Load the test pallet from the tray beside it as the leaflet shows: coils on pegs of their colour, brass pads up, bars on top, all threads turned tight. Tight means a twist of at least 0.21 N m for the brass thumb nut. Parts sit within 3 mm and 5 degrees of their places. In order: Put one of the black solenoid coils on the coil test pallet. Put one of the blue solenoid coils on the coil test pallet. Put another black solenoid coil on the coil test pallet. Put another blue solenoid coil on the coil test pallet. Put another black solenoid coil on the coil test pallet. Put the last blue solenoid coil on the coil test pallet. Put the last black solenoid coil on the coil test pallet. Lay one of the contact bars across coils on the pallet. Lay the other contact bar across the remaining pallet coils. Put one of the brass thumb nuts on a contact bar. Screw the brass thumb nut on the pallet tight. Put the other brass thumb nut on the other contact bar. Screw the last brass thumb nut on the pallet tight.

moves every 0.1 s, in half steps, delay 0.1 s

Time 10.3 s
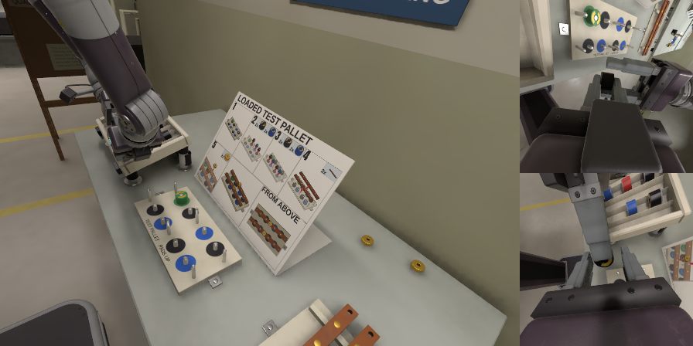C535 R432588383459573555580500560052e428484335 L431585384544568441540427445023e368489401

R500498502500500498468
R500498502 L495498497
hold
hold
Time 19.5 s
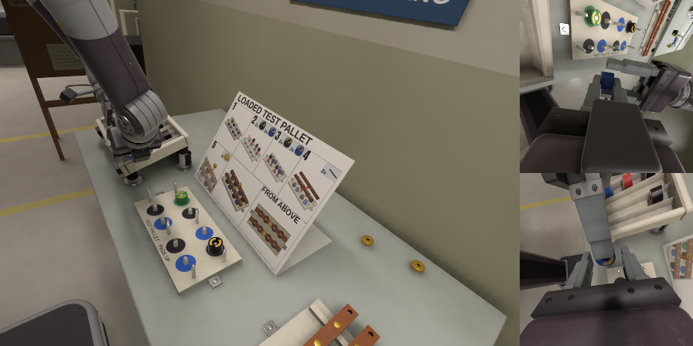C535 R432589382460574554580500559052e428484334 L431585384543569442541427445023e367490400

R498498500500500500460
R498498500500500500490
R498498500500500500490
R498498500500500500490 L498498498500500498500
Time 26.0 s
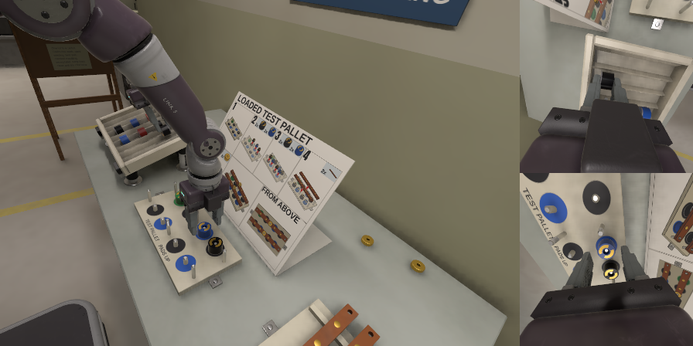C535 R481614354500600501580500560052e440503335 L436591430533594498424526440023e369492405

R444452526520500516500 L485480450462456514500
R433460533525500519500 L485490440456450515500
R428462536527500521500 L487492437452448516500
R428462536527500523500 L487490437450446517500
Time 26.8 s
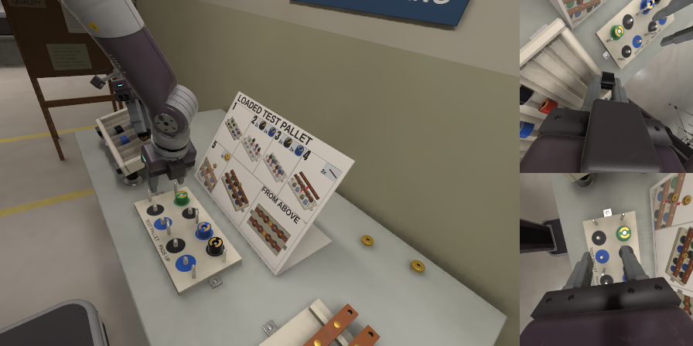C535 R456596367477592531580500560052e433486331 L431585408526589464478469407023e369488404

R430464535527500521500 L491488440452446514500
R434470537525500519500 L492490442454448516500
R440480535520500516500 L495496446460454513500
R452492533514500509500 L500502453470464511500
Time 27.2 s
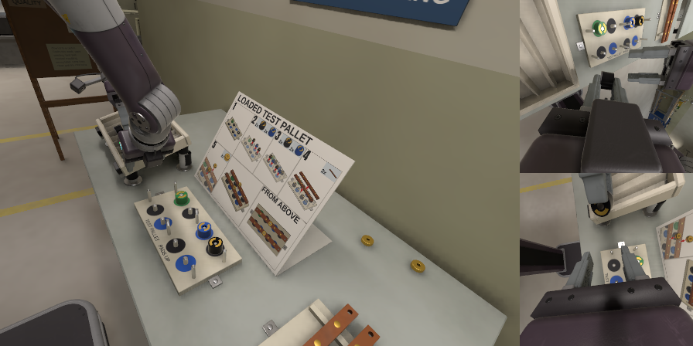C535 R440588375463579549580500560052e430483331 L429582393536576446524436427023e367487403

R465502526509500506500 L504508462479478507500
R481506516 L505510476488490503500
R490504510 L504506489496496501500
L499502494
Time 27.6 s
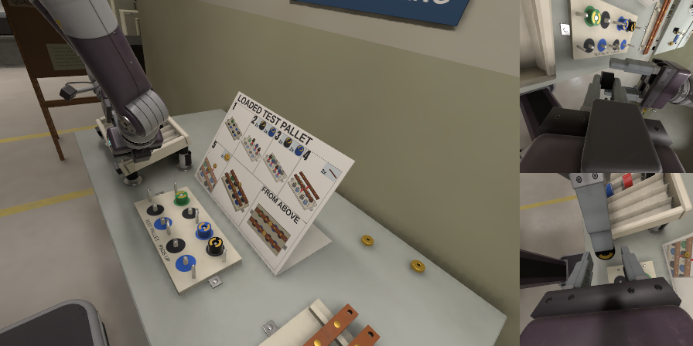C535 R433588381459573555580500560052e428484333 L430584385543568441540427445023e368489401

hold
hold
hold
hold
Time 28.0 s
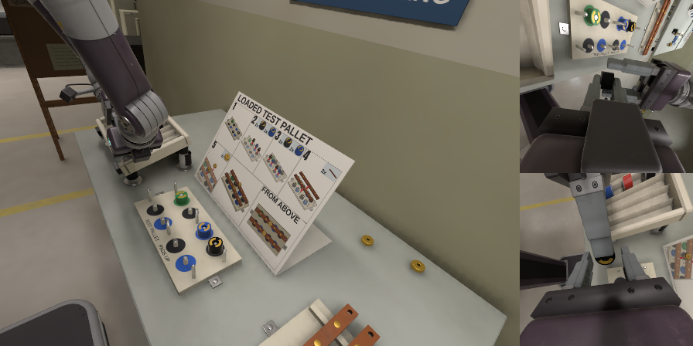C535 R432588382459573555580500560052e428484334 L430584384543568441540427445023e368490401

R498500500500500500460
R498500498500500500460
R498498498500500500465
hold
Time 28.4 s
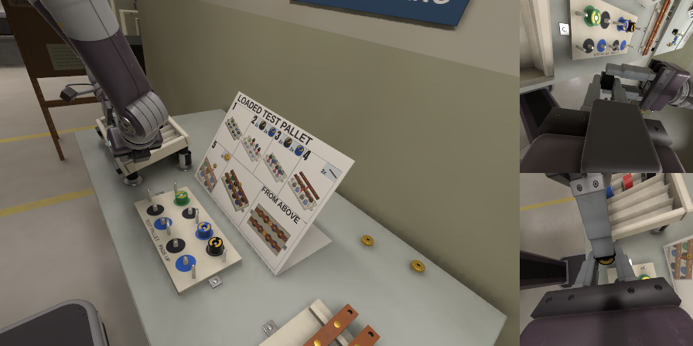C535 R432588382459573555580500560032e428485334 L431584385543568441541427445023e368490401

hold
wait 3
L498498498500500500517
hold
L498498500
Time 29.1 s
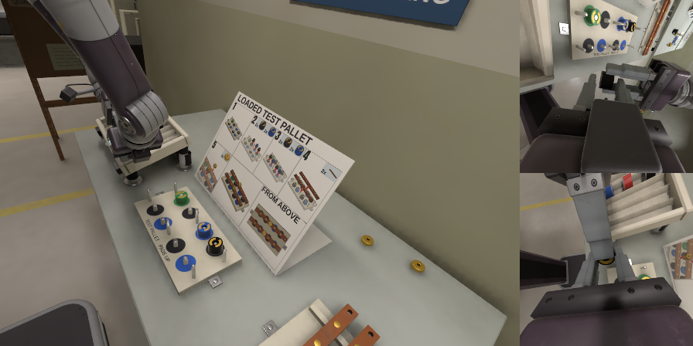C535 R432588382459573555580500560032e428484334 L431584384543568441541427445040e368490401

hold
R500502498 L495496503
R505506495498500498500 L490488510500502498500
R516512488493500495500 L482484522507508496500
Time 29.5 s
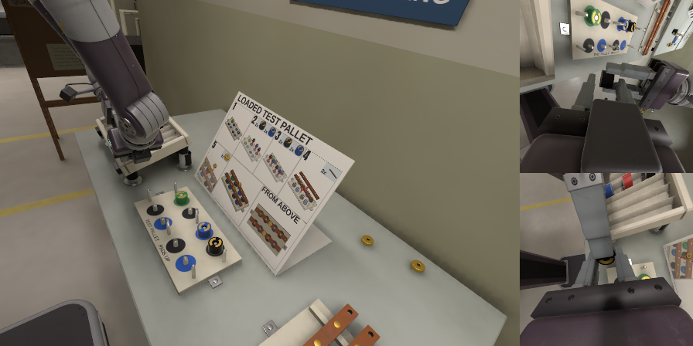C535 R432589381459573554580501560032e428485334 L430584385543568441540427445040e367489401

R533520483485500489500 L471486537517520494500
R547524482478500482500 L461496547528534490500
R555526482473500477500 L458508554538546486500
R564524482468500474500 L457516556546552484500
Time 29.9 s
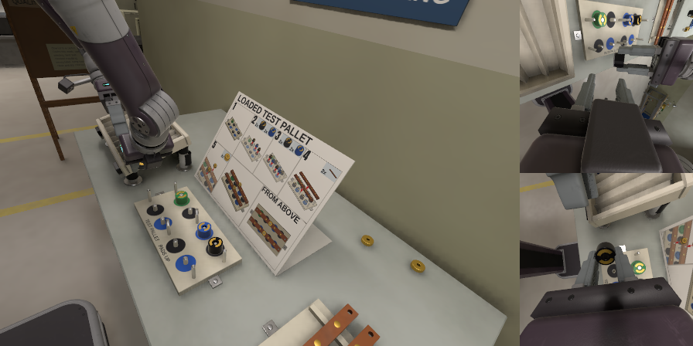C535 R441594378466583545580501560032e430486334 L424582394537575445524435428040e364486404

R566524482466500475500 L457520558548554484500
R566524482468500474500 L459520556548554486500
R566522482467500472500 L459520558550556485500
R564522482468500474500 L462518559548554484500
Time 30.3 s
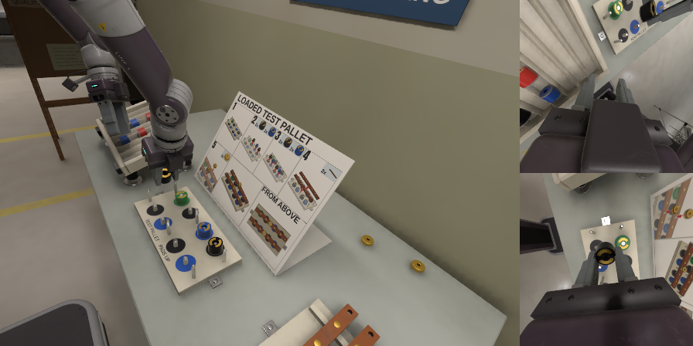C535 R454599374480594526580501560032e431488338 L416586405529586458489460409040e361484405

R560524483470500476500 L460518560548554484500
R552530487475500479500 L460518560550554485500
R537540490482500483500 L462516559550554485500
R519544494489500488500 L467518556546552486500
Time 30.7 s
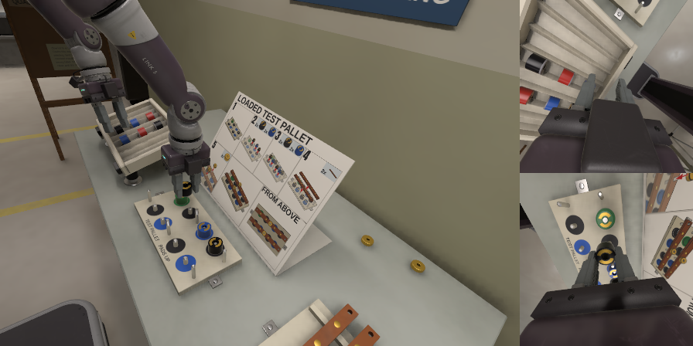C535 R467605371495600505580501560032e432494343 L408591418527594479449496414040e355483404

R507540496 L475526546538544488500
R500532498 L485530536531532491500
R498518498 L494530522519520494500
L500524510509510496500
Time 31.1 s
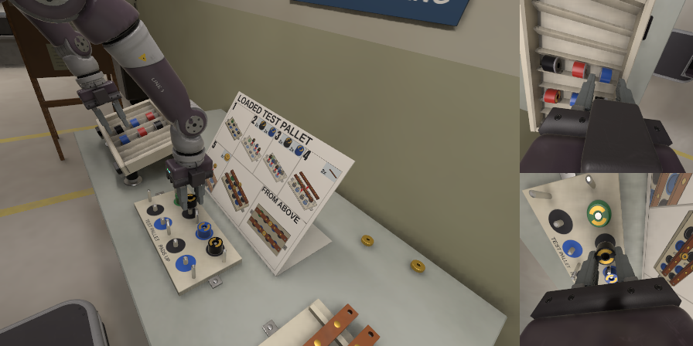C535 R470614370500600500580500560032e434502345 L403597429533594497424524440040e350487404

R498500498 L501514504506502499500
hold
hold
hold
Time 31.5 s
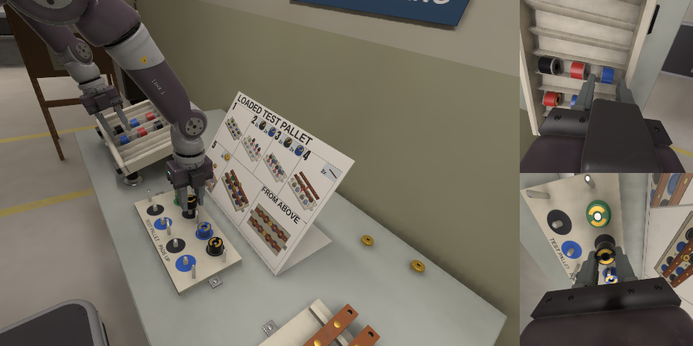C535 R470615370500600500580500560032e434502345 L403600430534594499423527442040e350490404

hold
R498498498 L500500498
R497500497498502500500 L501504496
R495504497 L501508496
R495504497 L502508498
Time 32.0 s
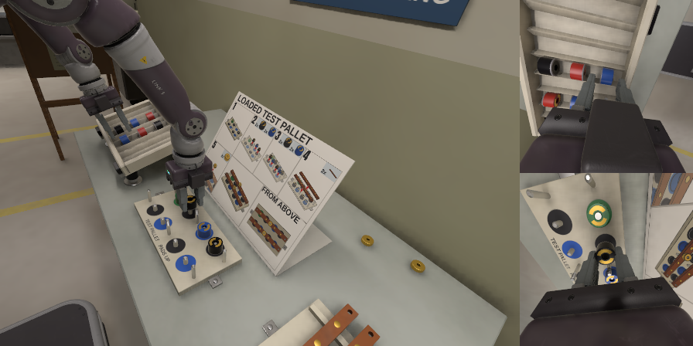C535 R470615370500600500580500559032e434503345 L403601430534594499423527442040e351491404

R498504498 L502508498
R500504498 L502508498
R500506498 L502508498
R498508498 L502506500
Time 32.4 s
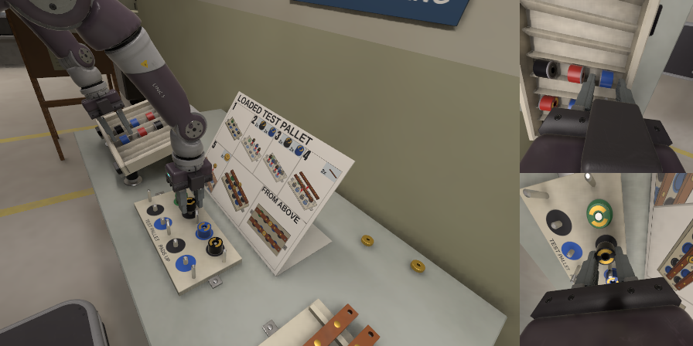C535 R469617370500600499581500559032e434504345 L404603429534594499423527442040e352493404

R498510500 L500504500
R498512498
R500510498
R500508498
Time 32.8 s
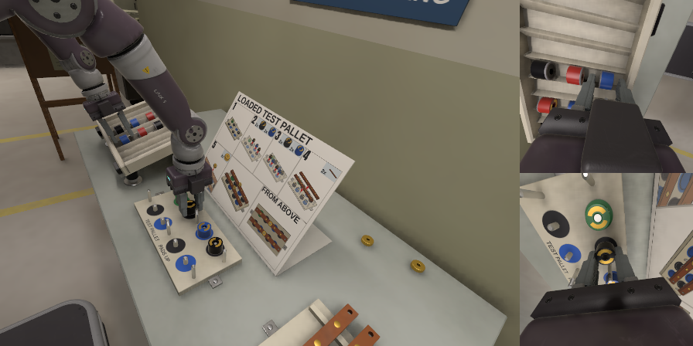C535 R469619370500600499581501559032e434506346 L405604429534594499423527442040e352494405

R498508498
R498508498
hold
R498500498
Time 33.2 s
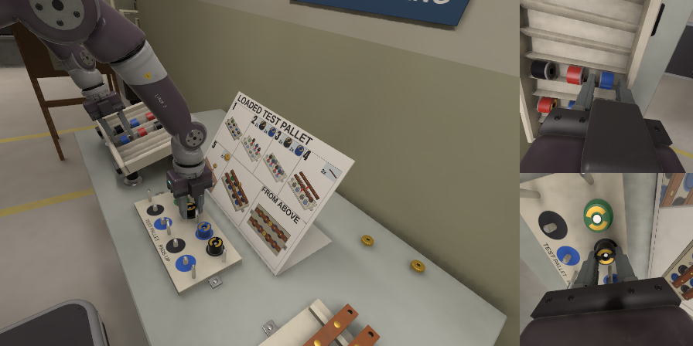C535 R469621370500600499581500559032e435508346 L405604429534594499423527442040e352494404

hold
hold
R500500498500500500520 L498498498500500500460
hold
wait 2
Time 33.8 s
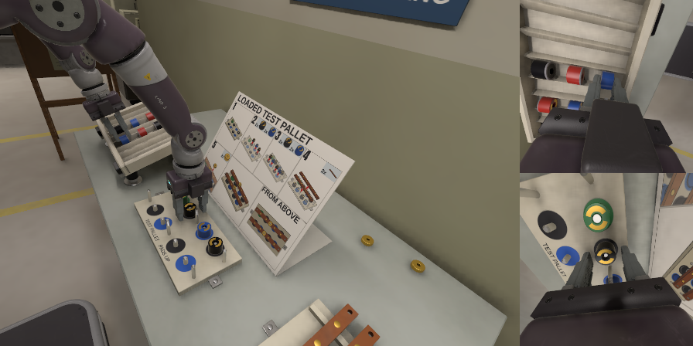C535 R469622370500600500581500559052e435508346 L405604429534594499423527442023e352494404

R498490498 L498494498
R498478498 L496482499
R496462499 L495468497498498500500
R492442500502500502500 L496454491493494504500
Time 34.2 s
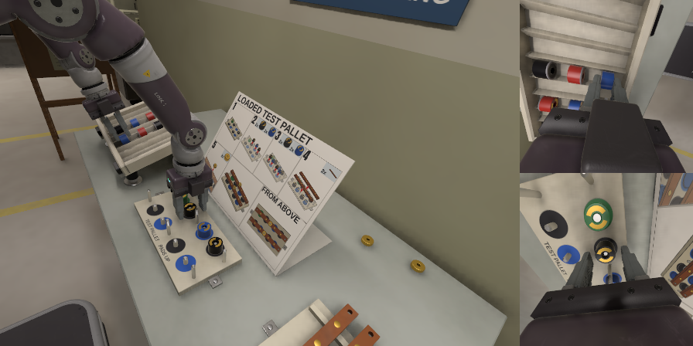C535 R470620370500600500581500559052e434506346 L404603429534594499423527442023e352492404

R484434503508500507500 L504452479485482505500
R473442506515500511500 L515462464473468510500
R460452506520500516500 L524474450462458512500
R451462510525500519500 L531480442456450515500
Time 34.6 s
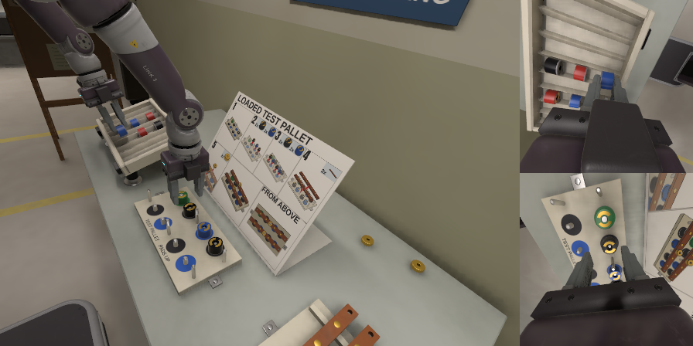C535 R467608370498600504581500559052e432495343 L405594426531595495429520433023e353484403

R445464512527498521500 L534482440452446516500
R445462512527498523500 L532482438452446514500
R445462510529500522500 L532480438452446514500
R445462510529500522500 L534478438452446514500
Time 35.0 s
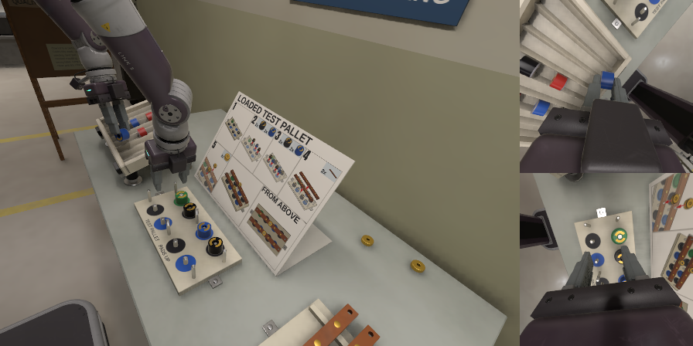C535 R455599373482596524580500560052e431487338 L413590412526593472464482408023e359483404

R447460511527500521500 L536478437452446514500
R447460511527500523500 L538478439452444514500
R445464512527498521500 L536480441452446514500
R450470515524498517500 L535482443454448514500
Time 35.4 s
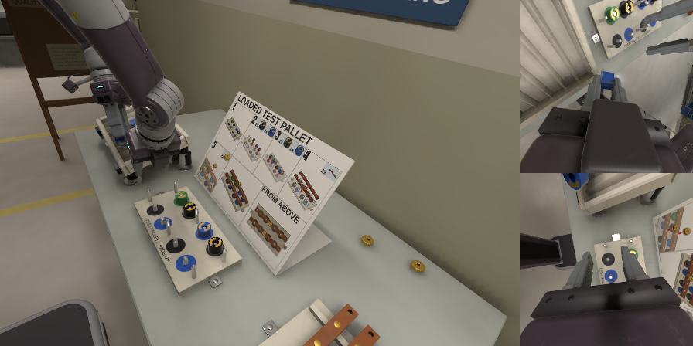C535 R444591375469585542581500559052e429483333 L421585399531583453506449414023e364485404

R455480518520500516500 L534486448460454513500
R459494521515500511500 L531496454469464509500
R470504521508500507500 L523506466480476504500
R483506514 L514508479490488502500
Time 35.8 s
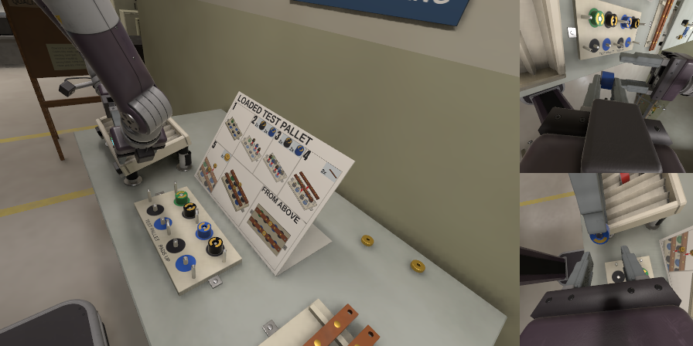C535 R435587379460574554580500560052e428483332 L428583388541571442537429440023e367488402

R491502508 L506506489
R495500503
hold
hold
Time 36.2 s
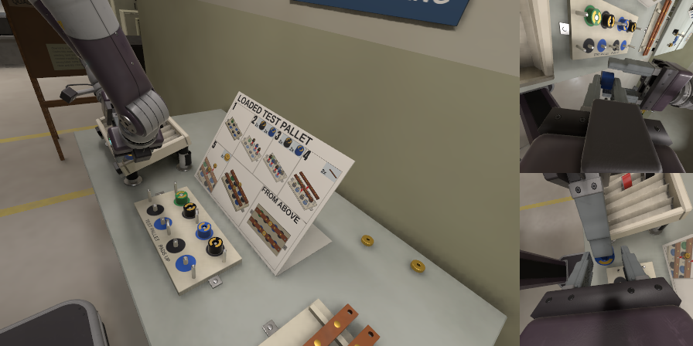C535 R432588382459573554580500560052e428484334 L431585384543569441541427445023e368489401

hold
hold
R498498498500500500460
R498498498500500500460
R498498498502500500460
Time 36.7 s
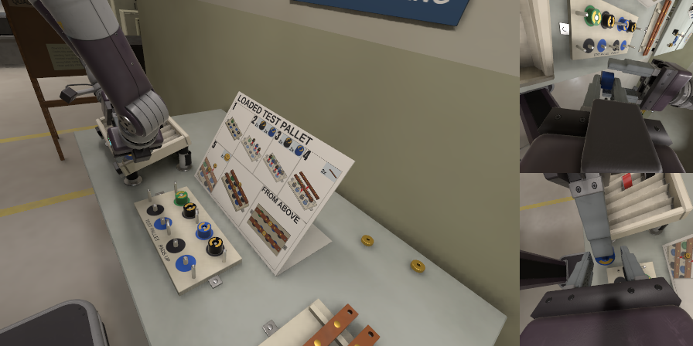C535 R432588382459573555580500560051e428484334 L431585384543569441541427445023e368489401

R500498500502500500490 L498498498
R498498500500500500490
R498498500500500498490
hold
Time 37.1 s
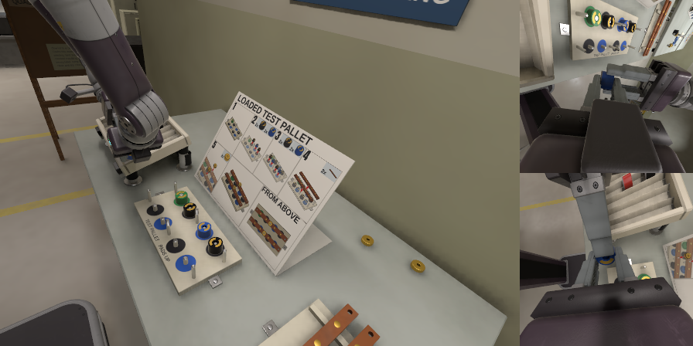C535 R432588381459573555580500560032e428484334 L431585385543569442541427445023e368489401

Re509500506 L498498498498500500500
hold
L498498498
hold
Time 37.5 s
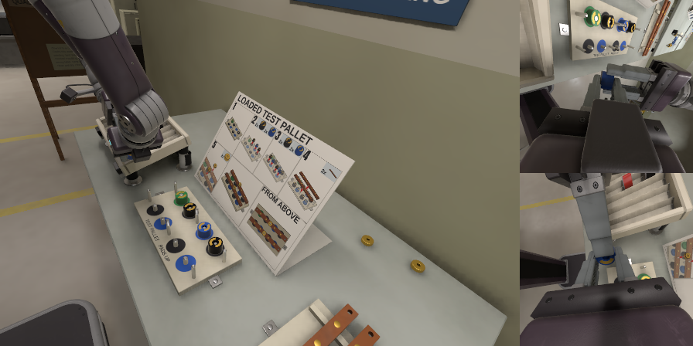C535 R432588381459573554580500560032e429484334 L431585385543568441541427445023e368490401

hold
L498498498500500500517
hold
hold
hold
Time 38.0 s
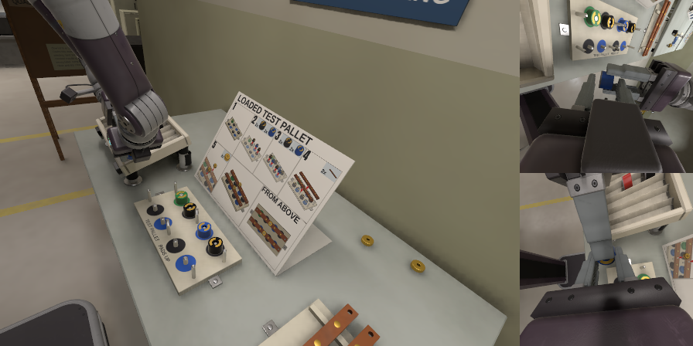C535 R432588382459573555580500560032e429484334 L431585384543568441541427445040e368489401

R501502496 L495494503
R506506491498500498500 L490488510498498500500
R519512475493500495500 L485484528497490505500
R539522451485500489500 L483482555496476511500
R559528430478500482500 L483488575494460520500
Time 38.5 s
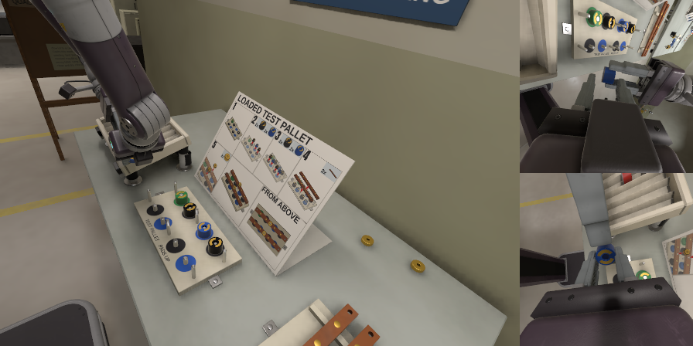C535 R435590379461575553580500560032e430485333 L429583388544568442544427447040e366488402

R574528415468500476500 L487500591489446527500
R580528407466500473500 L488506597488438529500
R582528405464500473500 L487510601488434531500
R582526405464500473500 L487512601488434531500
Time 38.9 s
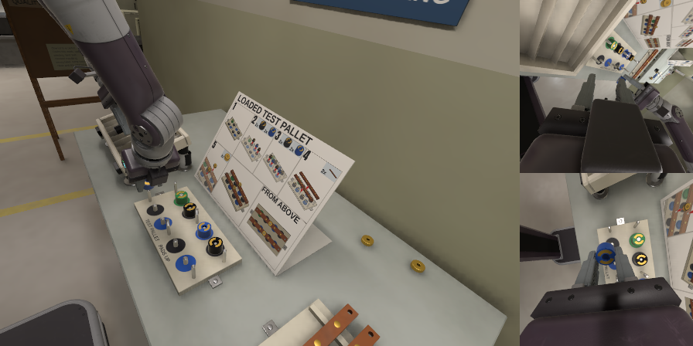C535 R450596361473589537580500560032e433484327 L427582406551573455571435474040e362484409

R584526404463500471500 L487510603488434531500
R579528411466500473500 L485512601490434531500
R568530424470500476500 L484512599490434531500
R549536444478500482500 L489514590489440527500
